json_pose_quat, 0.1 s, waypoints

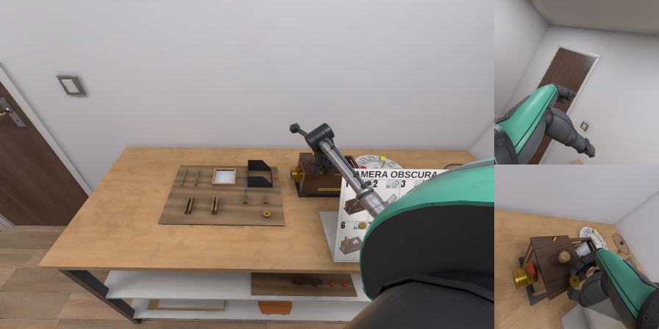R 432 -563 144, -1 0 -100, 17 -99 -1, 22, tips 14 27 124, 24 64 125, 6 64 125, -10 40 65, -21 39 59. L 380 459 682, 69 -71 -15, -69 -58 -44, 96, tips 15 12 123, 21 -106 124, 4 -106 125, -13 -107 122, -28 -104 102. Base. Head -30 41. Camera 75 -42 668, 65 -37 -66, -50 -87 0
{"right": {"position": [0.432, -0.563, 0.144], "rotation": [0.002, -0.996, -0.084, 0.006], "gripper": 0.022, "thumb": [0.014, 0.027, 0.124], "index": [0.024, 0.064, 0.125], "middle": [0.006, 0.064, 0.125], "ring": [-0.010, 0.040, 0.065], "little": [-0.021, 0.039, 0.059]}, "left": {"position": [0.380, 0.459, 0.682], "rotation": [0.111, 0.614, -0.445, 0.643], "gripper": 0.096, "thumb": [0.015, 0.012, 0.123], "index": [0.021, -0.106, 0.124], "middle": [0.004, -0.106, 0.125], "ring": [-0.013, -0.107, 0.122], "little": [-0.028, -0.104, 0.102]}, "base": [0.000, 0.000, 0.000], "head": [-0.520, 0.717]}

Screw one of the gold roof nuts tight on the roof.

{"right": {"position": [0.433, -0.562, 0.145], "gripper": 0.019, "thumb": [0.015, 0.026, 0.124], "index": [0.024, 0.060, 0.125], "middle": [0.006, 0.060, 0.125], "ring": [-0.010, 0.040, 0.066], "little": [-0.021, 0.039, 0.060]}, "left": {"position": [0.381, 0.460, 0.681], "rotation": [0.110, 0.615, -0.445, 0.642]}, "head": [-0.517, 0.715]}
